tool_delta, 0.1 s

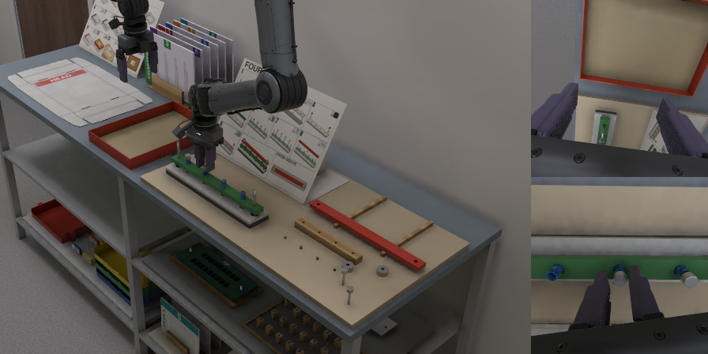R -147 1044 1737, 0 100 0, -81 0 59, 25. L -357 880 1984, 0 100 0, 74 0 67, 94. Base. Camera 1145, 1 53 85, 100 -2 0

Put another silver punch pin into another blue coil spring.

R503488483500500500504 L500500500 B500500500
